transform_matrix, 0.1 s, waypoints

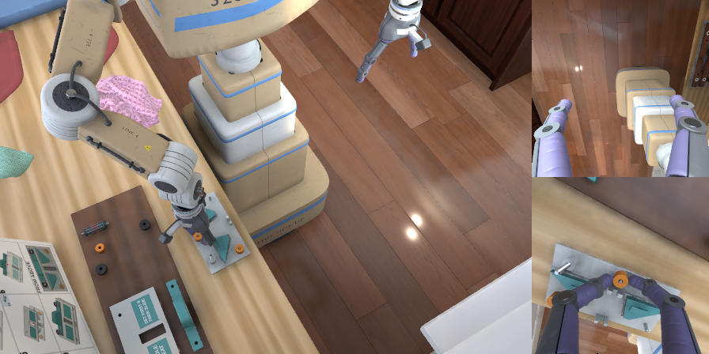R 414 -330 742, 0 0 -100, -94 -35 0, 19, tips 0 -18 146, 0 18 146. L 357 200 972, 0 0 -100, 0 -100 0, 126, tips 0 75 146, 0 -74 147. Base. Camera 885 -406 1778, -44 24 -86, 50 87 -1
right matrix: 0.353 -0.936 0.004 0.414 -0.936 -0.353 0.003 -0.330 -0.002 -0.005 -1.000 0.742; gripper: 0.019; thumb: 0.000 -0.018 0.146; index: 0.000 0.018 0.146
left matrix: 1.000 0.001 -0.002 0.357 0.001 -1.000 0.000 0.200 -0.002 0.000 -1.000 0.972; gripper: 0.126; thumb: 0.000 0.075 0.146; index: 0.000 -0.074 0.147
base: 0.000 0.000 0.000

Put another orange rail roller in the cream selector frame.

right matrix: 0.357 -0.934 -0.006 0.414 -0.934 -0.357 -0.001 -0.330 -0.001 0.006 -1.000 0.742; gripper: 0.024; thumb: 0.000 -0.021 0.146; index: 0.000 0.020 0.147
left matrix: 1.000 0.001 -0.002 0.357 0.001 -1.000 -0.001 0.200 -0.002 0.001 -1.000 0.972
